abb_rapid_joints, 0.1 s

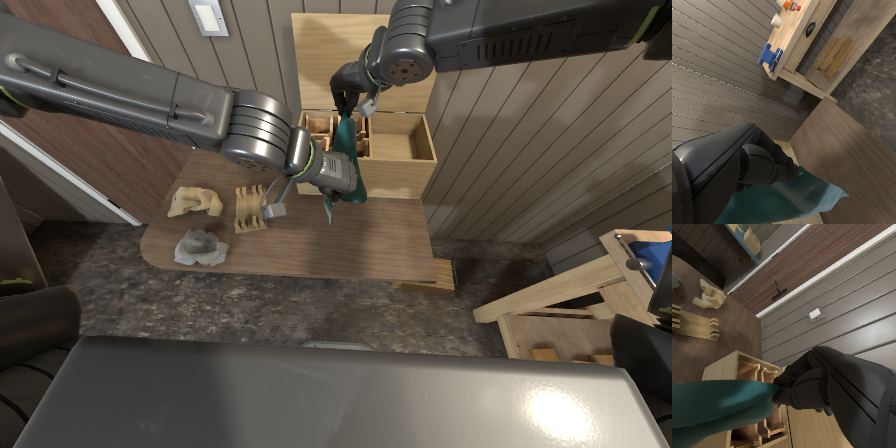R joints 128 23 -123 101 83 -31 31, 571 3 345, 32 -5 -95, 59 80 15, 0, tips 13 38 105, 23 41 105, 4 41 105, -9 36 47, -18 35 42. L joints 124 37 -116 134 75 -39 17, 399 21 281, 34 10 -93, -14 99 5, 0, tips 12 -37 105, 20 -37 104, 6 -42 107, -8 -36 47, -18 -35 43. Torso joints 757. Base. Head 3 57. Camera 123 4 614, 54 3 -84, 5 -100 0
T_ROB_R: MoveAbsJ [128.0,23.0,-123.2,100.9,83.5,-31.1,30.7], vmax, fine, tool0;
T_ROB_R: g_MoveTo 0.0;
T_ROB_R: Set_thumb [12.6,37.9,104.8];
T_ROB_R: Set_index [22.7,40.7,105.0];
T_ROB_R: Set_middle [3.9,41.1,105.0];
T_ROB_R: Set_ring [-8.9,35.6,47.3];
T_ROB_R: Set_little [-18.5,35.3,42.4];
T_ROB_L: MoveAbsJ [123.7,37.3,-116.1,133.9,75.2,-39.3,17.2], vmax, fine, tool0;
T_ROB_L: g_MoveTo 0.0;
T_ROB_L: Set_thumb [11.8,-37.4,105.0];
T_ROB_L: Set_index [19.8,-37.0,103.8];
T_ROB_L: Set_middle [5.7,-42.2,107.2];
T_ROB_L: Set_ring [-8.5,-35.8,46.9];
T_ROB_L: Set_little [-18.1,-34.8,42.6];
Set_torso [757.4];
Set_base [0.0,0.0,0.0];
Set_head [2.9,57.4];

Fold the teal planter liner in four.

T_ROB_R: MoveAbsJ [124.2,24.5,-120.9,98.9,92.7,-29.6,11.1], vmax, fine, tool0;
T_ROB_R: Set_thumb [14.8,59.7,94.6];
T_ROB_R: Set_index [15.9,28.9,99.9];
T_ROB_R: Set_middle [4.4,31.5,99.9];
T_ROB_R: Set_ring [-9.1,35.8,47.3];
T_ROB_R: Set_little [-17.9,34.5,43.0];
T_ROB_L: MoveAbsJ [124.6,37.9,-114.9,131.4,88.7,-37.8,8.3], vmax, fine, tool0;
T_ROB_L: Set_thumb [14.9,-59.8,95.3];
T_ROB_L: Set_index [15.8,-28.7,99.8];
T_ROB_L: Set_middle [3.5,-27.8,98.4];
T_ROB_L: Set_ring [-9.0,-35.3,47.3];
T_ROB_L: Set_little [-17.7,-34.3,43.1];
Set_base [0.2,0.1,0.0];
